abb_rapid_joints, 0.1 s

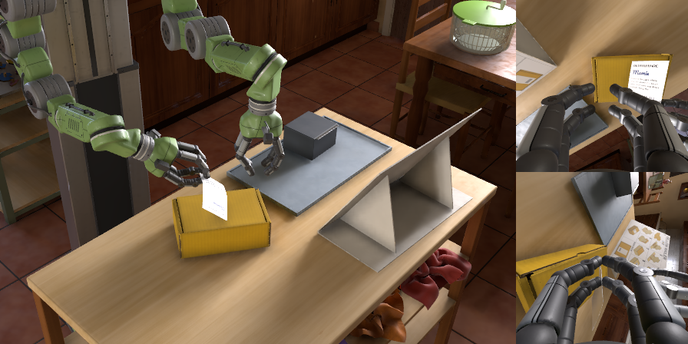R joints -6 -34 67 71 78 -94 -33, 484 31 156, 27 78 -56, 22 52 83, 0, tips 18 -6 146, 18 7 146, -18 6 147, -18 -7 147. L joints -8 17 76 15 54 -137 124, 594 118 206, 0 -4 -100, -43 -90 3, 20, tips 18 18 147, 18 -18 147, -18 -18 147, -18 19 147. Torso joints 750. Base. Camera 1579 -599 1068, -66 48 -59, 57 82 3
T_ROB_R: MoveAbsJ [-5.6,-33.6,67.0,71.3,78.1,-94.1,-33.3], vmax, fine, tool0;
T_ROB_R: g_MoveTo 0.0;
T_ROB_R: Set_thumb [18.0,-6.1,146.1];
T_ROB_R: Set_index [18.4,7.0,146.0];
T_ROB_R: Set_middle [-18.4,5.8,146.7];
T_ROB_R: Set_ring [-18.4,-7.1,146.6];
T_ROB_L: MoveAbsJ [-7.9,16.6,76.4,14.7,53.6,-136.7,124.3], vmax, fine, tool0;
T_ROB_L: g_MoveTo 20.3;
T_ROB_L: Set_thumb [18.2,18.2,146.7];
T_ROB_L: Set_index [18.4,-18.1,146.7];
T_ROB_L: Set_middle [-18.4,-17.8,146.7];
T_ROB_L: Set_ring [-18.4,18.6,146.6];
Set_torso [750.4];
Set_base [0.0,0.0,0.0];

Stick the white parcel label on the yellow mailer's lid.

T_ROB_R: MoveAbsJ [-5.8,-34.3,67.5,72.1,76.6,-94.3,-33.3], vmax, fine, tool0;
T_ROB_R: Set_thumb [18.0,-4.0,145.3];
T_ROB_R: Set_index [18.4,3.9,144.7];
T_ROB_R: Set_middle [-18.4,-0.2,144.6];
T_ROB_R: Set_ring [-18.4,-1.8,143.8];
T_ROB_L: MoveAbsJ [-9.3,18.9,73.9,14.7,52.2,-137.4,130.5], vmax, fine, tool0;
T_ROB_L: g_MoveTo 19.7;
T_ROB_L: Set_thumb [18.2,17.6,146.9];
T_ROB_L: Set_index [18.4,-18.7,146.7];
T_ROB_L: Set_middle [-18.4,-18.1,146.8];
T_ROB_L: Set_ring [-18.4,19.0,146.6];
Set_torso [747.3];
Set_base [0.1,0.0,0.0];
